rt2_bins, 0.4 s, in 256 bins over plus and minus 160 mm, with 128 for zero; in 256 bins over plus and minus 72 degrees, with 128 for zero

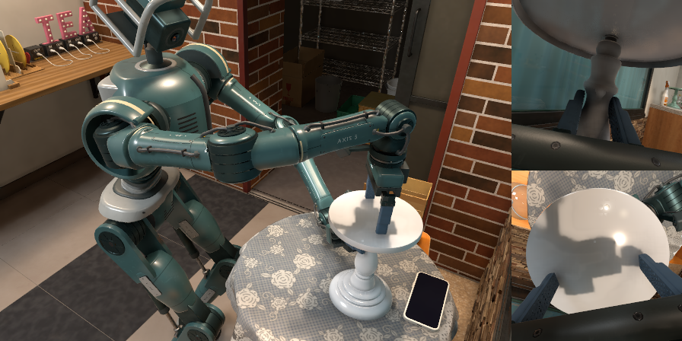R 595 -166 1022, -1 -1 -100, -23 97 -1, 110. L 596 -166 918, 47 -81 36, -87 -50 0, 33. Base. Camera 542 -892 1562, -23 81 -54, 96 27 -1

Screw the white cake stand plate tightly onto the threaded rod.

0 128 128 114 128 128 128 0 128 128 128 128 128 128 200 128 128 128
